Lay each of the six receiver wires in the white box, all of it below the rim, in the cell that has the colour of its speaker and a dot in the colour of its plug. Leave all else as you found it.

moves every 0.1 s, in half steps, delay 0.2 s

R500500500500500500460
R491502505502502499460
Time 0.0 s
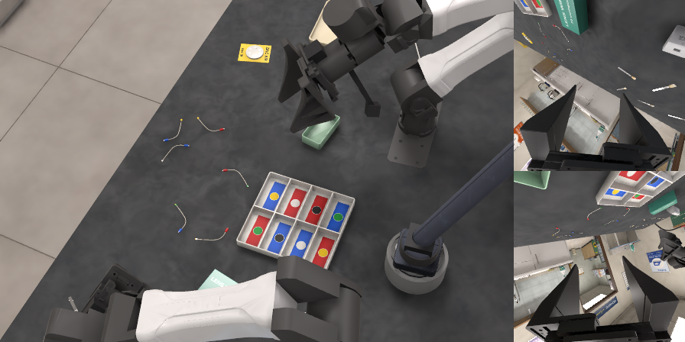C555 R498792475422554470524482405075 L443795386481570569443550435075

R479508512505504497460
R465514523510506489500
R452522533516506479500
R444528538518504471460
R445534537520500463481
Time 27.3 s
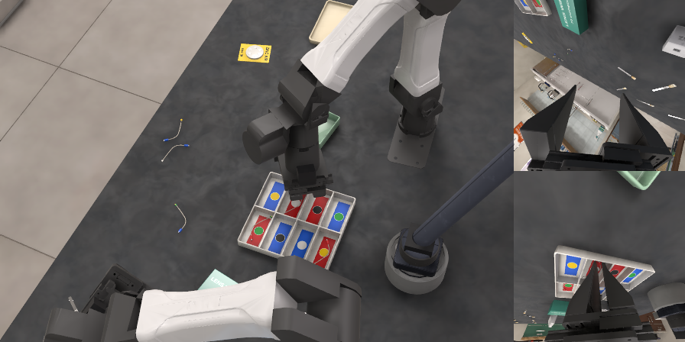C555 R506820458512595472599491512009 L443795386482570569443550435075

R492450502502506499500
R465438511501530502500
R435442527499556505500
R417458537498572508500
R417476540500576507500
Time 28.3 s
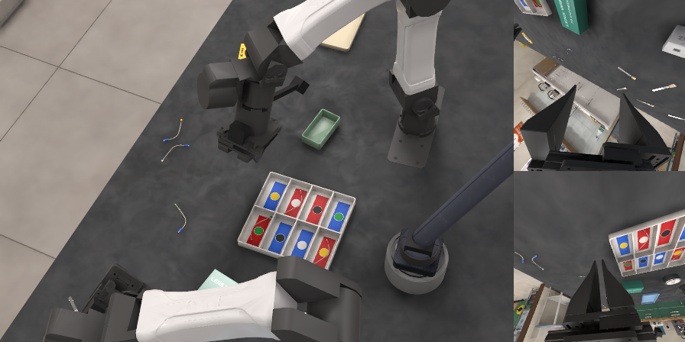C555 R484808468488595473580493440009 L443795386482570569443550435075

R427502541503576505500
R428502543503576505500
R426506544504576507500
R420510545504572507500
R417516544502568508500
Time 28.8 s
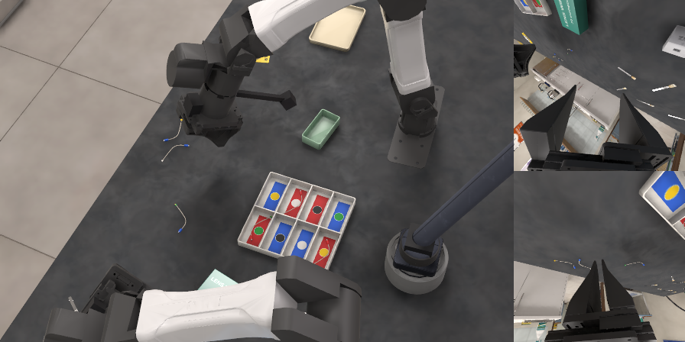C555 R468809477472595488529497404009 L443795386482570569443550435075

R429532537501554506500
R450544525500538504500
R474540515500520500500
R491528508
R496514505500504500500
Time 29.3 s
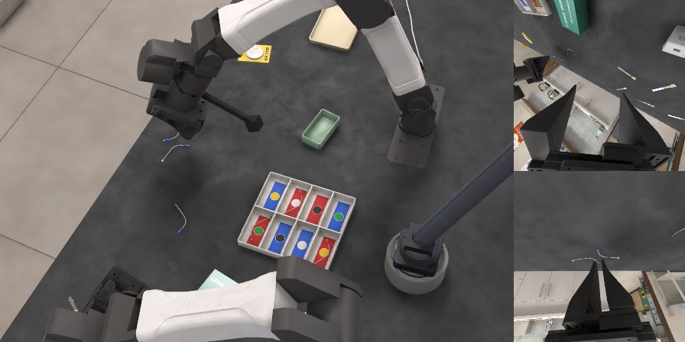C555 R453815485467594504484499401009 L443795386482570569443550435075

hold
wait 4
R495514503500502500512
R490522503497500499500
R496528505
R501530506498500497500
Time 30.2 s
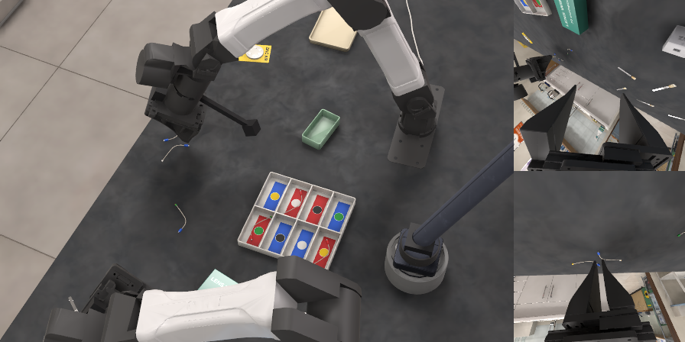C555 R453817485466594504483498401016 L443795386482570569443550435075

R504528502
R504528502
R505526501
R505524501500498496500
hold
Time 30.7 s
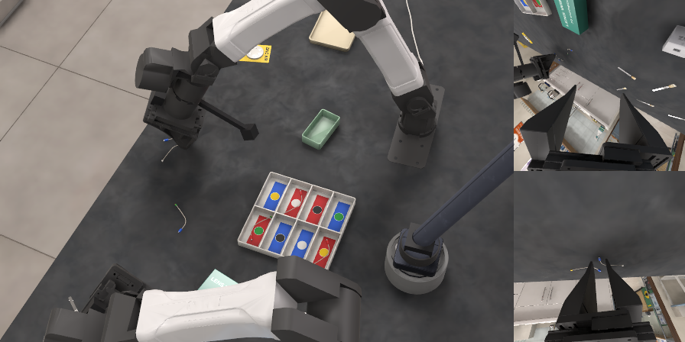C555 R452821486467594503483497402021 L443795386482570569443550435075

hold
R504520500500500496479
hold
R504520502
hold
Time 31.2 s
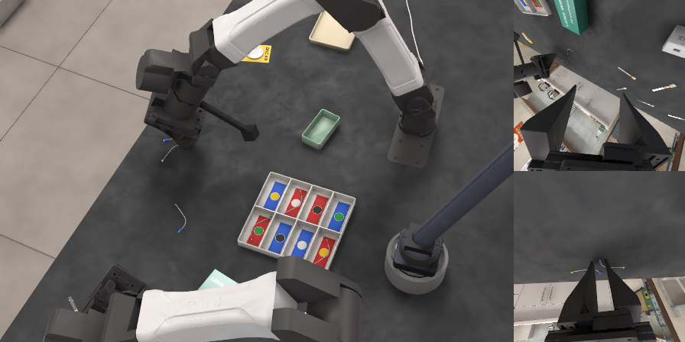C555 R452822486467594503483497401009 L443795386482570569443550435075

hold
hold
R511490491501498497500
R520460479499494498500
R542432461499486498500
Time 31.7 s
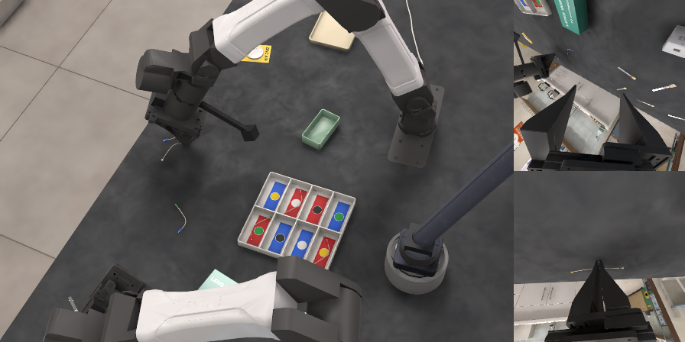C555 R452822486467594503483497401003 L443795386482570569443550435075

R557416439498478504500
R570430419498470508500
R589460410499466505500
R602488409500462500500
R604500413501458497500
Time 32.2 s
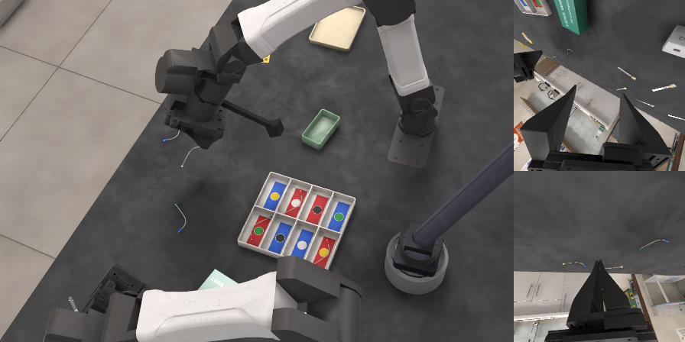C555 R465809473466594497499497400003 L443795386482570569443550435075

R604500413501456497500
R601498415500456500500
R600498413500454500500
R590500416500456500500
R575512430500462500500
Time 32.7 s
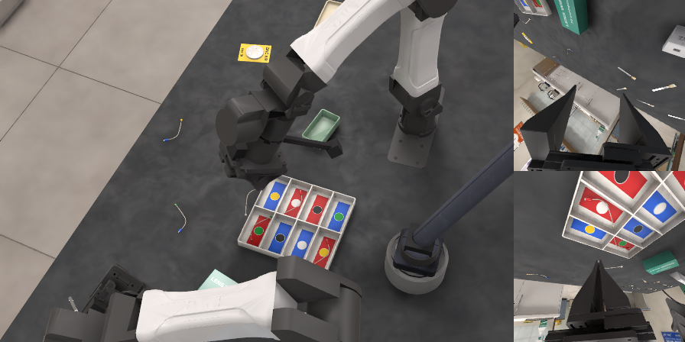C555 R489809451470594485535497406003 L443795386482570569443550435075

R561524450502472499500
R541526476502482499500
R521522492503492498500
R510516501
hold
